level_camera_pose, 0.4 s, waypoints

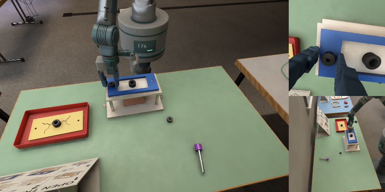R -134 537 520, 0 100 0, 100 0 2, 39. Base. Camera 695, 1 77 64, 100 -1 0
R466634380500600500600500502039 B500500500

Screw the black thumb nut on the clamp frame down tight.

R464635383500600499557501582039
